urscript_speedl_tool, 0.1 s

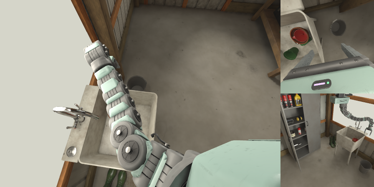R -175 748 444, 20 98 5, 11 -7 99, 110. Base. Camera 1734, 0 93 36, 100 0 0

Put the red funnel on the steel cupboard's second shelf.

speedl(in_tool([0.159, -0.194, 0.105, -0.01, 0.13, -0.30]), a=5)
rq_move(0)
set_base([0.000, 0.000, 0.00])
